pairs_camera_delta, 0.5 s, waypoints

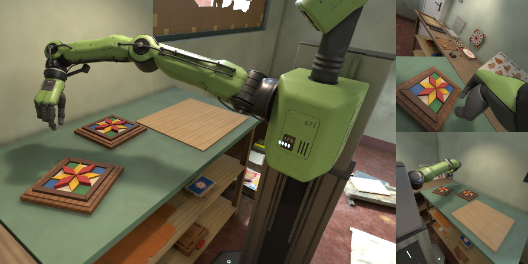R -448 -27 814, -8 89 45, -4 45 -89, 12, tips 15 28 124, 15 66 125, 6 43 74, -10 40 66. Base. Camera 572, 9 -88 -47

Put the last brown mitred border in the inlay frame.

done
